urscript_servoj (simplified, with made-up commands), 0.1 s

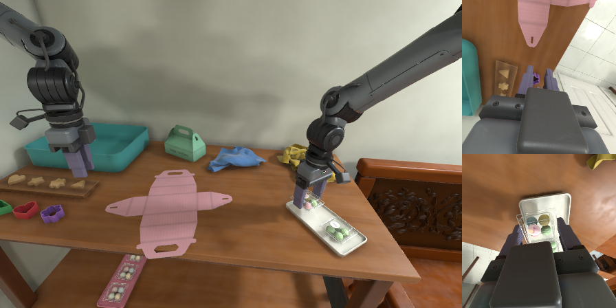R joints 52 57 -103 93 -44 -22 79, 333 -351 56, 0 0 -100, 65 -76 0, 72. L joints 68 56 -123 130 -53 -41 77, 203 248 161, 0 0 -100, -97 -24 0, 25. Torso joints 612. Base. Camera -198 -188 474, 87 12 -48, 16 -99 4
right: servoj([0.8990, 0.9939, -1.8042, 1.6268, -0.7643, -0.3876, 1.3760])
right: rq_move(61)
left: servoj([1.1812, 0.9796, -2.1545, 2.2661, -0.9201, -0.7142, 1.3450])
left: rq_move(187)
set_torso([0.612])
set_base([0.000, 0.000, 0.0000])

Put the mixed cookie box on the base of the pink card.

right: servoj([0.9184, 0.9536, -1.7973, 1.7126, -0.8318, -0.4578, 1.3843])
right: rq_move(67)
left: servoj([1.1818, 0.9810, -2.1549, 2.2666, -0.9208, -0.7143, 1.3446])
set_base([0.000, 0.000, 0.0001])
